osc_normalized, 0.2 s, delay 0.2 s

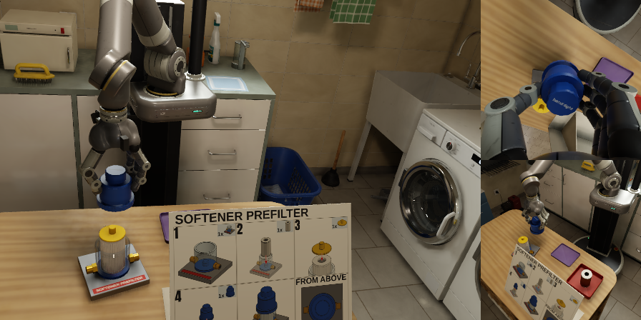R 562 -270 198, 0 0 -100, -24 97 0, 70, tips 0 -45 175, 30 38 177, 0 48 178, -30 38 178. Camera 1481 -435 814, -76 42 -49, 42 90 13

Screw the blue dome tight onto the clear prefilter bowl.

[0.253, -0.066, 0.050, -0.002, 0.000, 0.138, 0.27, 0.000, 0.000, 0.000, 0.000, 0.000, 0.000, 0.000, 0.000, 0.000, 0.000, 0.000, 0.000]
